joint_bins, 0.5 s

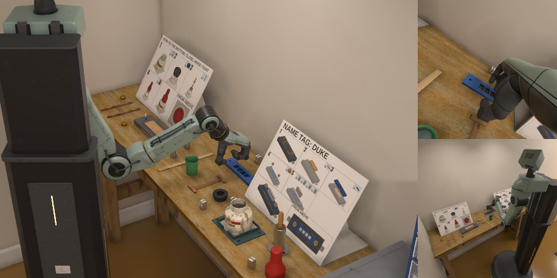R joints 77 16 102 12 -84 -14, 272 -543 47, 3 3 -100, 51 -86 -1, 31, tips 21 22 131, 21 91 132, 8 52 89, -13 48 80. Torso joints 595. Base. Camera -1758 -461 1366, 86 0 -52, 0 -100 0

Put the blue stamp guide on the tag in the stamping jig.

134 137 101 127 145 116 68 128 128 128 128 128 128 128 128 128 128 128 128 128 128 128 128
